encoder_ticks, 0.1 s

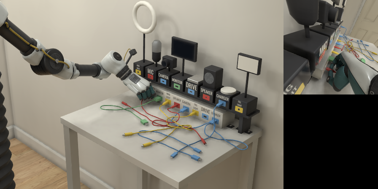R joints 32 19 40 -34 -62 122, 529 -556 16, 38 -21 -90, -33 -94 8, 0, tips 17 36 106, 19 54 109, 7 45 63, -10 43 56, -22 41 51. Torso joints 422. Base. Camera -1058 -1269 809, 83 39 -41, 43 -90 1
2414,2261,2500,1658,1342,3437,0,17,36,106,19,54,109,7,45,63,-10,43,56,-22,41,51,422,0,0,2048

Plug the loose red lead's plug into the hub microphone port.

2417,2261,2498,1658,1338,3441,3,17,32,107,19,58,109,7,45,63,-10,43,57,-21,41,51,422,0,0,2048
